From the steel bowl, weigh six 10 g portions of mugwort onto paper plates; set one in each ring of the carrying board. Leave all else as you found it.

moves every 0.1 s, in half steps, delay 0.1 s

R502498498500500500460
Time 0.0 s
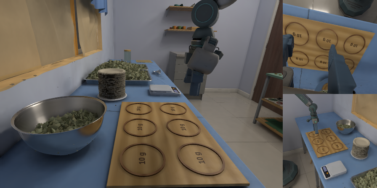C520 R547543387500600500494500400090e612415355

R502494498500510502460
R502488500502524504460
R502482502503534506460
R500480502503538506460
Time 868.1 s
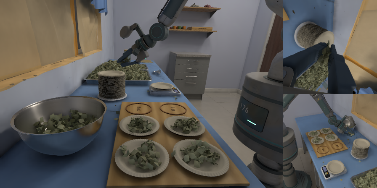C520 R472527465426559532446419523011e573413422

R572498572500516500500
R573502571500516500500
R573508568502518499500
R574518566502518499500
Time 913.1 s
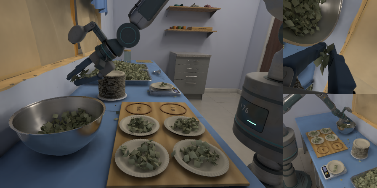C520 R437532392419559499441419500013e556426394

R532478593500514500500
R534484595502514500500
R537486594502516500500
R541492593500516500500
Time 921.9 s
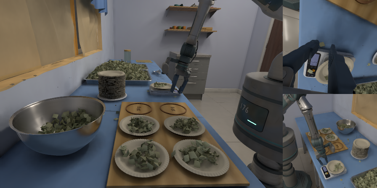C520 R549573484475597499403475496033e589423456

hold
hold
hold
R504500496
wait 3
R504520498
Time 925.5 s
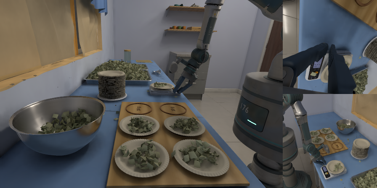C520 R553574484453588498412453496007e597426464

hold
hold
R500500496500500492506
R498502496501500482512
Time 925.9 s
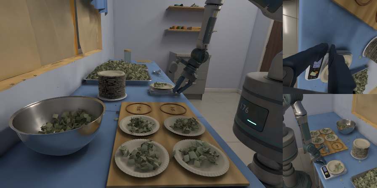C520 R553574484453588498412453497007e597425464

R496500496501500478500
R498500498501500478514
R500500498501500482500
R500502498501500484503
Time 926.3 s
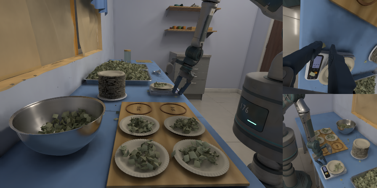C520 R552575484467594498406467496023e593424461

R500500498501500486500
R500500498500500488500
R500498498500500492500
hold
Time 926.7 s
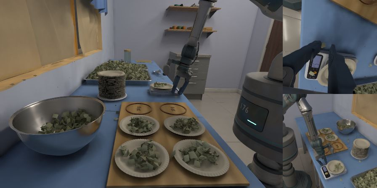C520 R551575484475597499403475496026e589424458

hold
hold
R504516498500500498500
R506532496500500496500
R506532496500500496500
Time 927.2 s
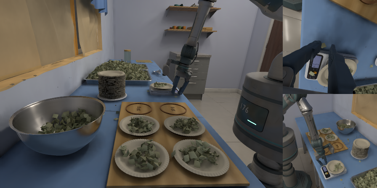C520 R551576484476597499403476496026e589425458

R504518498502500498492
R506508498
R510506498500500502486
R510502498500500506500
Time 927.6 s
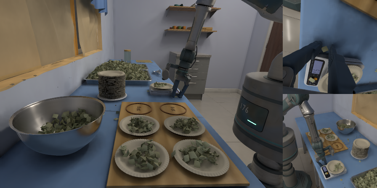C520 R552581484479598499402479496018e586429460

R510500498500500508500
R508500498500502506500
hold
hold
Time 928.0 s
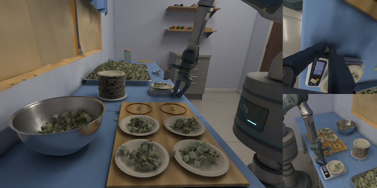C520 R553582484474597499403474496012e588429462

hold
hold
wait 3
R492498492
R480498485
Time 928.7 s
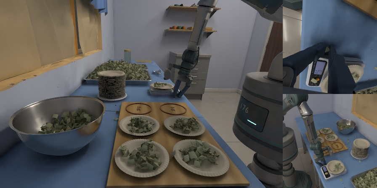C520 R553582484474597499403474497012e588429462

R471498481
R470498483
R464500485
R458498489
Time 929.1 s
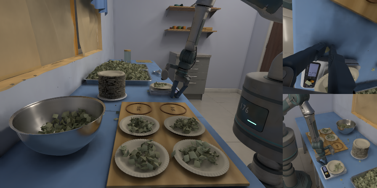C520 R548581481475597499403475497012e585429459

R456498489
R456500489
R454498493
R452498499
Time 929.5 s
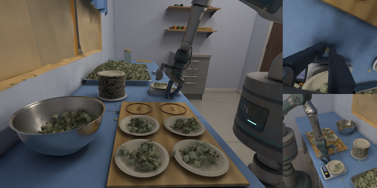C520 R540582479475597499403475497012e580430456

R450500501
R450500501
R450500501
R502498498
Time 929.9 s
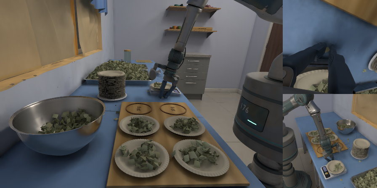C520 R531581479475597499403475497012e576432454

hold
hold
hold
hold
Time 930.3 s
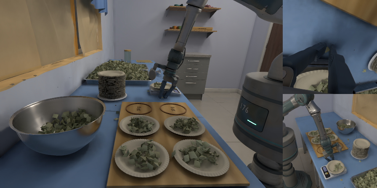C520 R531581479474597499403474497012e576432454

hold
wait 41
R502496498
R500494500
R488494500
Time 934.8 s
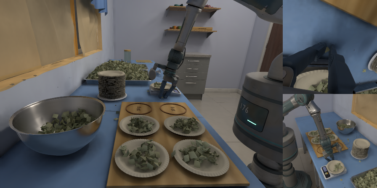C520 R531581479474597499403474497012e576432454

R476496501
R468498499
R468498501
R466496501500500500500
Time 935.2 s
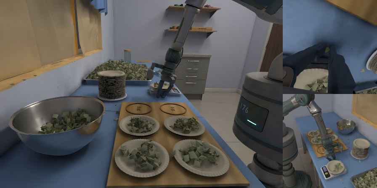C520 R527581479474597499403474497012e575433453

R466496503
R466496505
R466498507
R464498507
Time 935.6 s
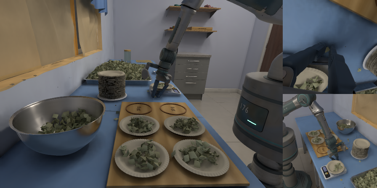C520 R519581480475597499403475497012e572435452

R464496509
R464496509
R466496509500500500506
R478494505
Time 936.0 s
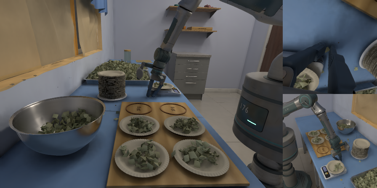C520 R512581482475597499403475497012e569439451

R492486502502500500518
R500472498
R500460498
R498466498
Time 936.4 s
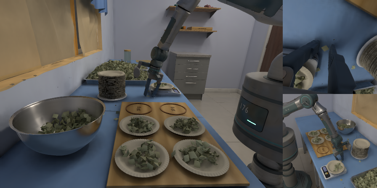C520 R509579483475597499403475497030e568438450

hold
R502496498
hold
hold
hold
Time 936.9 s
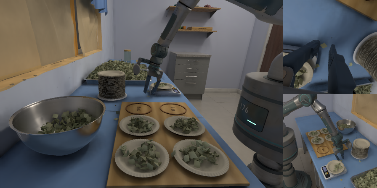C520 R508575483475597499403475497030e569436449

R494460502500512500500
R488428506500524498505
R488426514500532496500
R495458520500536494511
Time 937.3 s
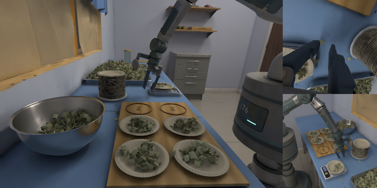C520 R507566484476597502403475507030e571431447

R499480526499538494500
R502486526499538494505
R504488524499538496500
R503490524499538496505
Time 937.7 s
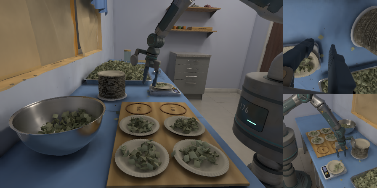C520 R506562489481598506407480532046e571430446

R505492524500538496500
R506492526499538494505
R505492525498538496500
R505494526498538497505
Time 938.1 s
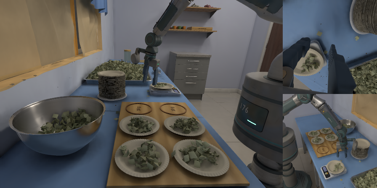C520 R506561494486599510418483555056e571431446

R506498525498536497500
R505498525497536497505
R505500526497536497500
R505500524497538497505
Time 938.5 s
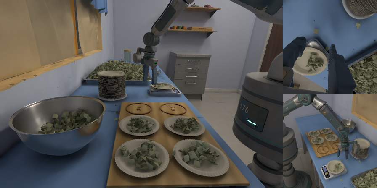C520 R507561500490599510435486575066e570434449

R507502523498538496500
R506502523498538496505
R506504525497536498500
R508506524496536498507
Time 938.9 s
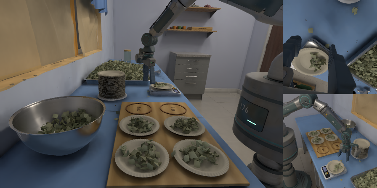C520 R508562505496599510457489590076e569438451

R507506525496538498500
R506508524496538499505
R505514524496538499500
R508524522496534499500
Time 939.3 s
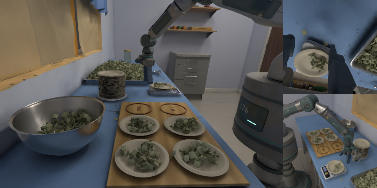C520 R509564510499600507482493598088e569444455

R506542517496526499500
R505552508498516500500
R504540502
hold
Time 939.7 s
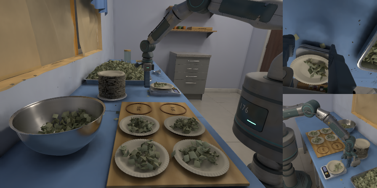C520 R509573513501600505498495600088e568453459

hold
hold
hold
R500508498
R502520498
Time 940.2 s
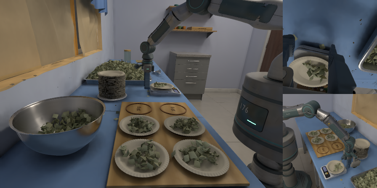C520 R509574514500600505498495600088e567454459

R502528498
R502526498
R502520498
R502514496
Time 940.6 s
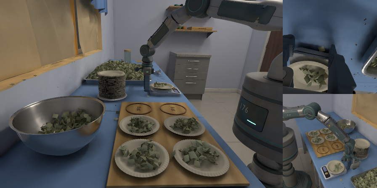C520 R509579514501600505498495600088e567458460

R502506486502500502500
R502500472
R503498462502500500500
R503498462504500500500
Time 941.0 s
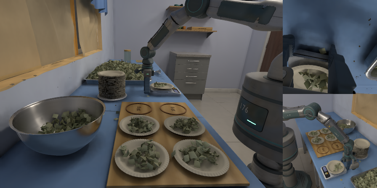C520 R510581511500600506498494600088e566457459

R503498468510500500500
R502498472512500500500
R502498472516500498500
R504498474516500498489
